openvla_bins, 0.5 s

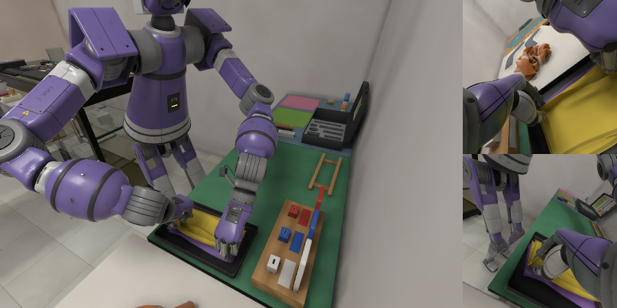R -159 205 645, -8 80 60, 47 -50 73, 6, tips 16 36 124, 24 58 125, 6 57 124, -10 40 64. L -7 248 574, 4 85 53, 48 -48 74, 6, tips 16 -37 124, 23 -58 125, 6 -58 125, -10 -40 64. Base. Camera 1351, -2 -83 -55

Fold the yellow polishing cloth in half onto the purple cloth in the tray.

127 130 125 128 128 128 64 128 123 128 128 133 128 128 132 128 128 128 129 125 131 123 128 128 128 58 128 133 128 128 123 128 128 123 128 128 128 128 128 128 128
